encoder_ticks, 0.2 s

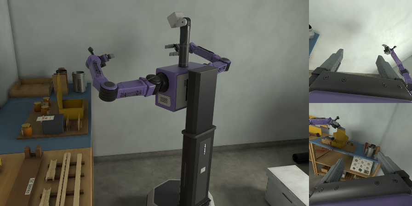R joints 139 89 56 95 10 -74 104, 510 -341 350, 40 91 -7, 84 -34 42, 94. L joints 117 90 80 113 -10 -44 158, 520 259 353, 55 -83 -7, -73 -52 44, 94. Torso joints 713. Base. Camera -1117 1352 741, 68 -65 -34, -68 -73 2
3631,3062,2682,3131,2162,1211,3236,94,3374,3071,2957,3331,1936,1548,3851,94,713,0,0,2048

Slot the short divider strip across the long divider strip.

3632,3063,2683,3134,2159,1214,3238,94,3374,3073,2957,3330,1938,1546,3850,94,713,40,2,2133
